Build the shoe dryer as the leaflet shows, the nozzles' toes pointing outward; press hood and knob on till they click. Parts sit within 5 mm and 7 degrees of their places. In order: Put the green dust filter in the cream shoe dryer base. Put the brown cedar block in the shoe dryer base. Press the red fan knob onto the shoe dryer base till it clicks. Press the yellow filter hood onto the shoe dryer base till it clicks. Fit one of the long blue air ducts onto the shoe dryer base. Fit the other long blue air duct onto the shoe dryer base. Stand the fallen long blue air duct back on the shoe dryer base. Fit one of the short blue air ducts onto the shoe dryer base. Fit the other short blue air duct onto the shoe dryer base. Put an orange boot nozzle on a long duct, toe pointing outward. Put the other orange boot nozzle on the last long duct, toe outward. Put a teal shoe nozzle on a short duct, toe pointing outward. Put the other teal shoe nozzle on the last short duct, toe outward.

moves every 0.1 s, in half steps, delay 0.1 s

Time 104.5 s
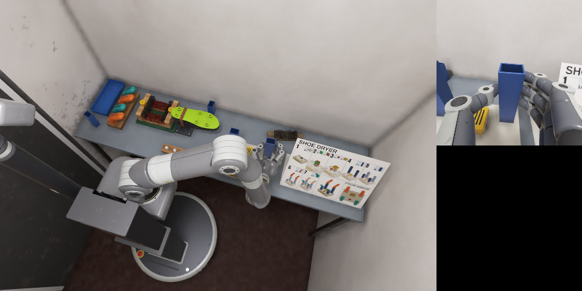C563 R558787393529525592596493472038t500470675i530532678m500531678r470530678e505676335

R510510506493500508500
R508510508495500507500
R505514505
R502514502
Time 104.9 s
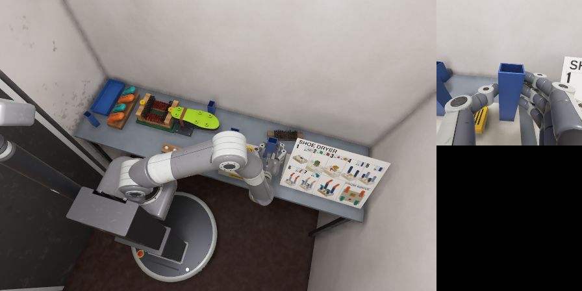C563 R560789394527530592596498473038t500470675i530532678m500531678r470531678e505677337

R500508500
hold
hold
Rt500512497i500492498m500492498r500493498
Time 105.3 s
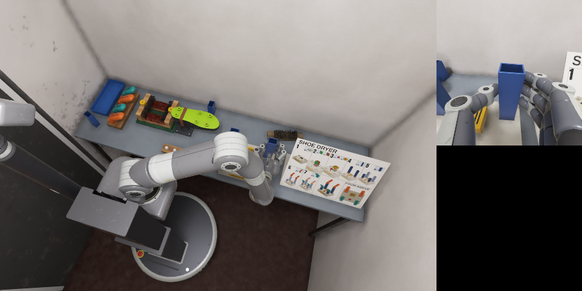C563 R561791395527531591596498473038t500470675i530532678m500531678r470531678e506678337

Rt500500499i500499500m500499500r500499500
Rt500499500i500501500m500501500r500501500
Rt500498500i500503500m500503500r500503500
Rt500497500i500504500m500504500r500504500
Rt500492500i500508500m500508500r500508500
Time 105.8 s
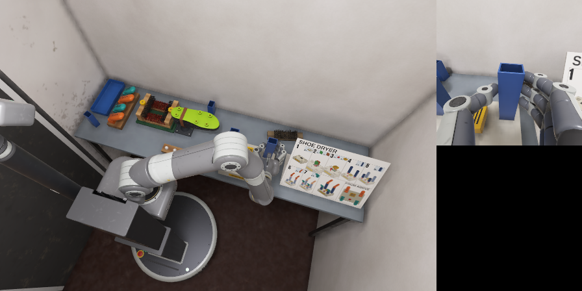C563 R561791395527531591596498473042t500467675i530534678m500533678r470532678e506678337

Rt500489501i500508500m500508500r500509500
R500500500
hold
Ri500501500
